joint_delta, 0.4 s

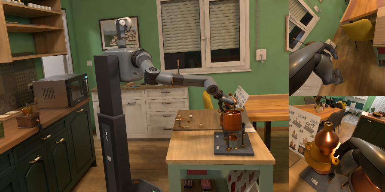R joints -46 56 39 88 93 -42 4, 278 -722 1006, 29 30 -91, 73 -68 0, 27, tips 16 25 123, 26 69 125, 6 68 125, -13 40 65. L joints 10 37 10 126 39 -97 13, 521 350 1167, 0 0 -100, -100 9 0, 17, tips 17 -23 108, 26 -69 109, 6 -44 75, -13 -40 67. Torso joints 811. Base. Camera -1166 -1654 1464, 63 75 -20, 75 -65 -8

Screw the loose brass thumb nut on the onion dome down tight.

R492499498511486513526495t501503499i500498500m500497499r500500501 L500500501500500500500500t500501500i500500500m500500500r500500499 B500500500
